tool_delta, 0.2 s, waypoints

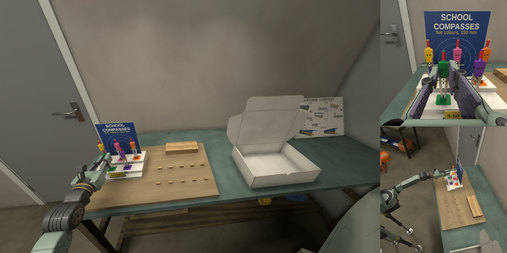R -396 428 431, -11 3 99, 99 1 11, 19. Base. Camera 568, 0 51 86, 100 0 0

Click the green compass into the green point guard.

R484499504500497500481 B500500500
